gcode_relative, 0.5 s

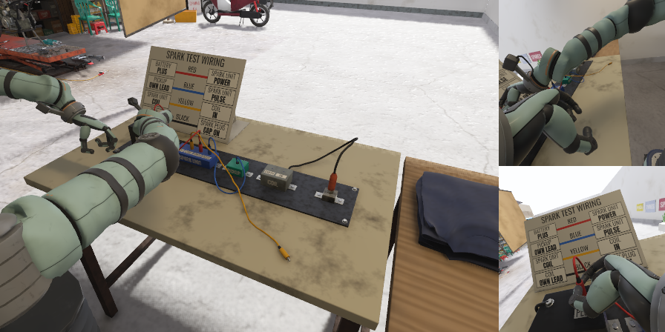R 657 234 112, 12 87 -48, 99 -15 -2, 1, tips 16 30 90, 15 48 91, 5 38 53. L 422 167 121, -32 -41 -85, -78 62 0, 16, tips 14 -19 91, 14 -60 92, 5 -37 62. Base. Camera 101 -575 572, 66 49 -57, 60 -80 1

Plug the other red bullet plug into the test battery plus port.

T1 G91 G1 X-2.0 Y1.9 Z-7.2 A0.0 B0.0 C0.0 S0.3
T2 G91 G1 X0.0 Y0.0 Z0.0 A0.0 B0.0 C0.0 S16.8
